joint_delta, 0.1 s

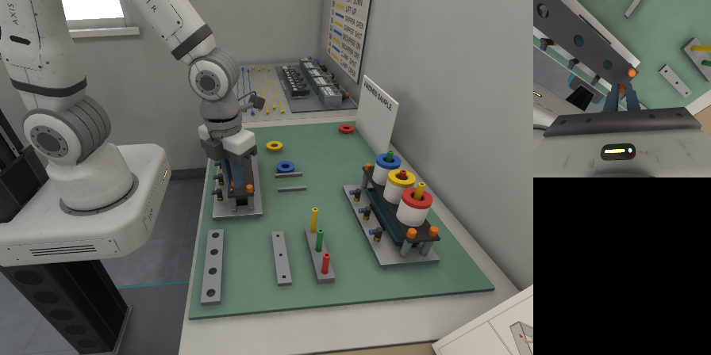R joints 10 6 142 5 30 -61, 370 -43 937, 4 4 -100, 72 -69 0, 13. Torso joints 488. Base. Camera 416 -538 1302, 4 80 -59, 100 -7 -3

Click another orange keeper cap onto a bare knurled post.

R499494512501496500487 B500500500
